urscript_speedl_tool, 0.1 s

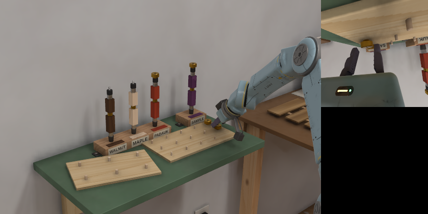R 196 684 1484, -42 75 51, -76 1 -64, 38. Base. Camera 1598, 0 39 92, 100 -1 0

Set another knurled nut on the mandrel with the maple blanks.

speedl(in_tool([0.009, -0.009, 0.012, 0.00, 0.00, 0.00]), a=5)
rq_move(120)
set_base([0.000, 0.000, 0.00])
